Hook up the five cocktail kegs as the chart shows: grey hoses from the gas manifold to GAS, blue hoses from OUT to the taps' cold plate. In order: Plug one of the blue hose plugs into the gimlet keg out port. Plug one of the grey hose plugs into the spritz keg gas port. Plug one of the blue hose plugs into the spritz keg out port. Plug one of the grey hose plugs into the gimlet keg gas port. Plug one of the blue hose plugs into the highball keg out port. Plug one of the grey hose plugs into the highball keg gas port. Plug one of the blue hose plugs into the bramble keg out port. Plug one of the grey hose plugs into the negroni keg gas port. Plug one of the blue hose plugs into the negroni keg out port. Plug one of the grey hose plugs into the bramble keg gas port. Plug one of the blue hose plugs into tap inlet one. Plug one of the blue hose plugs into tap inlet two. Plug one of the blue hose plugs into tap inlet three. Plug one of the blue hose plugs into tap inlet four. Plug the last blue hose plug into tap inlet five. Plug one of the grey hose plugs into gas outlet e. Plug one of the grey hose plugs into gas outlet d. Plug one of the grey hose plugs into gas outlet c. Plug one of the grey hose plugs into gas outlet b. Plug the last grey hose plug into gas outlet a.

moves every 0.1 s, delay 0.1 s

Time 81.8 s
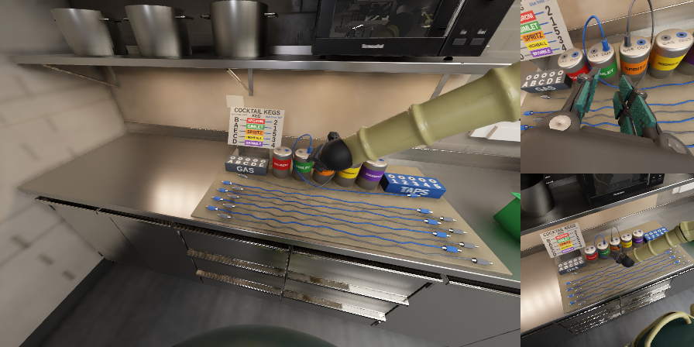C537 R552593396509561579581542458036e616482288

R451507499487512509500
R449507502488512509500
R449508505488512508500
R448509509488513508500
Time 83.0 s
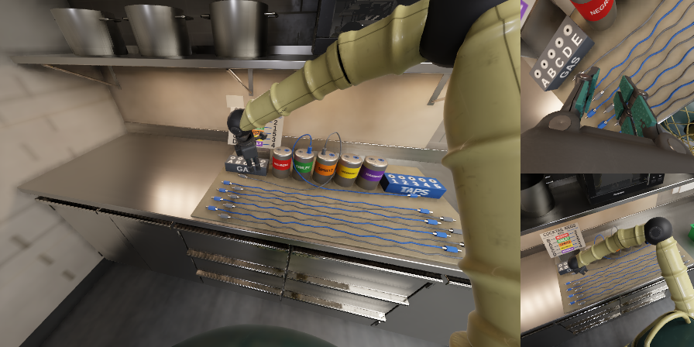C537 R489607409513594532523528407036e566497326

R461520520491514508500
R462523520491514508500
R464526521491514507500
R467529520491514507500
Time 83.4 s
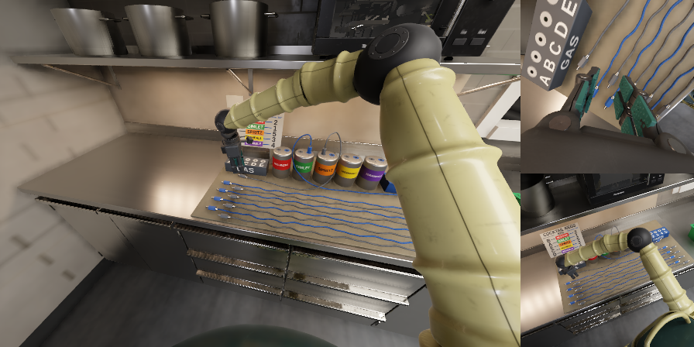C537 R472616417508598515500515401036e553515338

R471532518491513507500
R479533514493510505500
R487531509495507504500
R492525505497505503500
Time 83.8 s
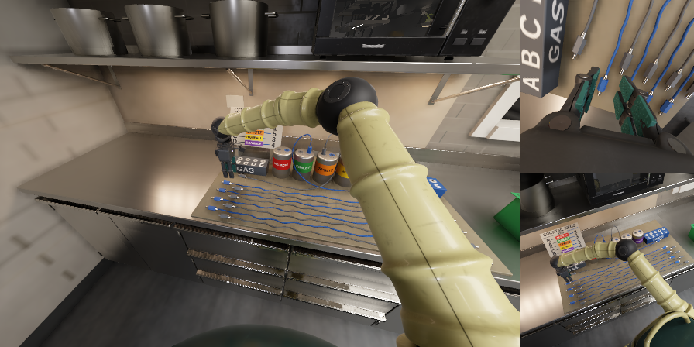C537 R462630423502600502484503401036e545532346

R497519502498504502500
R499512500
hold
R500500500
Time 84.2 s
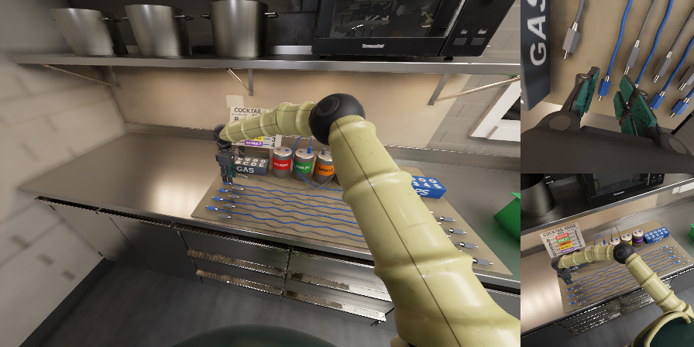C537 R461636424500600500480500402036e544537348

hold
hold
hold
R501507500500500500493
R501514500500499500500
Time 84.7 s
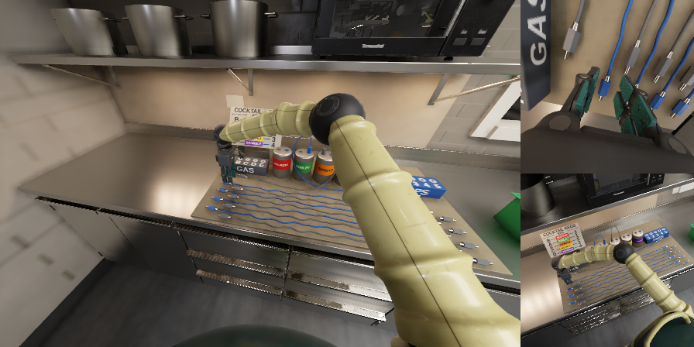C537 R461636424500600500480500402036e544537348

R500517500
R500515500
R499511500
R499507500
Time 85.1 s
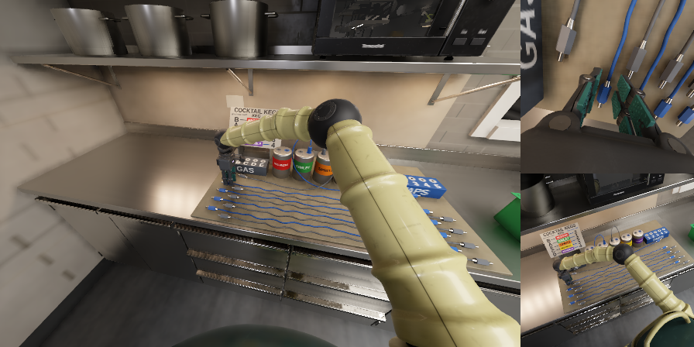C537 R461643424500600500481500402029e544541349

hold
hold
R500500499500500500471
hold
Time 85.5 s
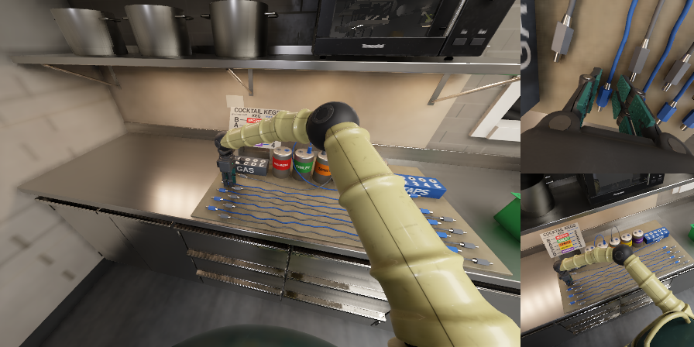C537 R461644424500600500481500402029e543541349

R500500500
hold
hold
hold
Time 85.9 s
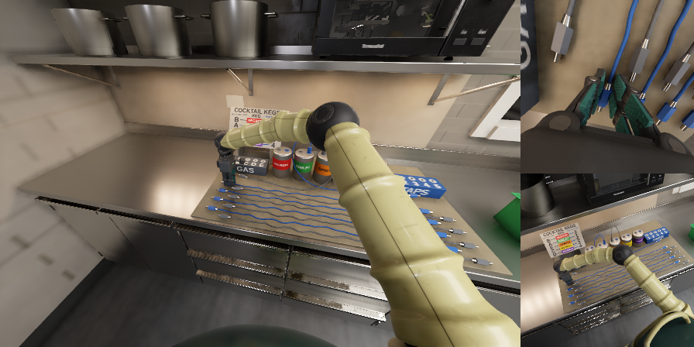C537 R461644424500600500481500402018e543541349

R502487499503497499500
R505475499506494499500
R510465498509491498500
R515464496511489497500
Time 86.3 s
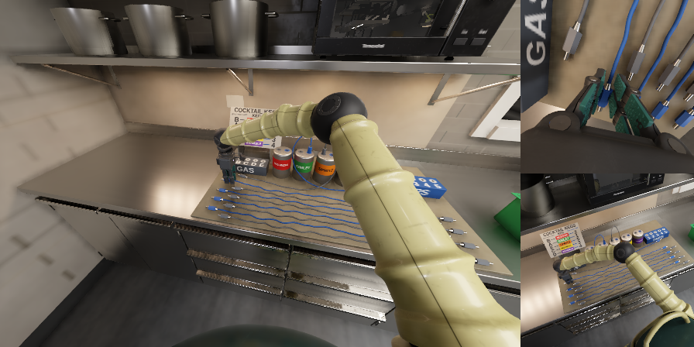C537 R463636424502600508489509401018e546532346

R521466496512488495500
R524470495512487495500
R526472494512487494500
R528474493512487494500
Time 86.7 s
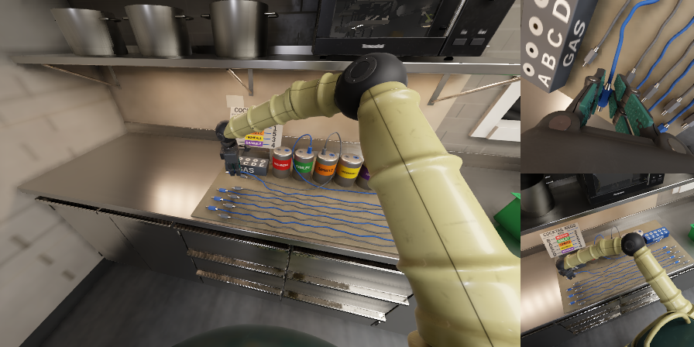C537 R473622422505596527509527404018e554514338

R529477493511487493500
R531478493511488493500
R532479493512488493500
R534479492512488492500
